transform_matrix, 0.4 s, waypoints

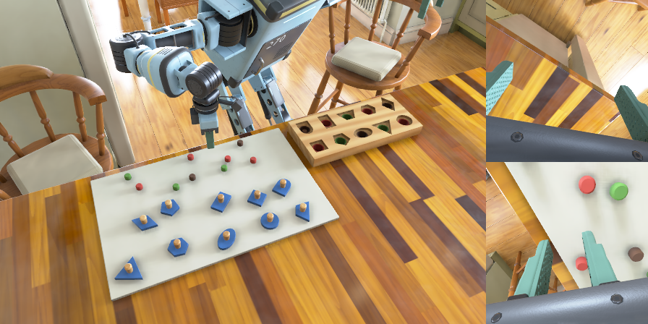R 311 -543 74, 0 1 -100, 83 -56 -1, 33. L 487 291 246, 0 0 -100, 0 100 0, 110. Base. Camera 951 -1018 853, -49 46 -74, 69 73 0
right matrix: 0.557 0.830 -0.002 0.311 0.830 -0.557 0.008 -0.543 0.005 -0.006 -1.000 0.074; gripper: 0.033
left matrix: -1.000 0.001 0.005 0.487 0.001 1.000 0.001 0.291 -0.005 0.001 -1.000 0.246; gripper: 0.110
base: 0.000 0.000 0.000

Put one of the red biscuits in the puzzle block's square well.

right matrix: 0.525 0.851 -0.001 0.284 0.851 -0.525 -0.001 -0.599 -0.002 0.000 -1.000 0.061
left matrix: -1.000 0.001 0.004 0.487 0.001 1.000 0.002 0.291 -0.004 0.002 -1.000 0.246
